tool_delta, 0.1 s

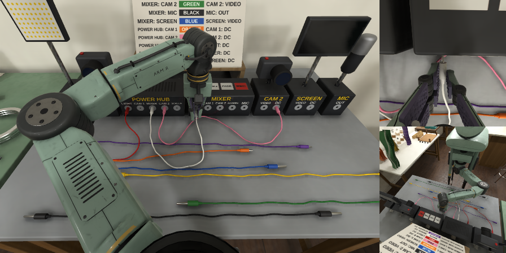R 23 443 496, 0 100 5, 100 0 2, 11. Base. Head 0 46. Camera 1322, 0 72 70, 100 0 0

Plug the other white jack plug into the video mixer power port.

R501500500500500500489 B500500500 E500499
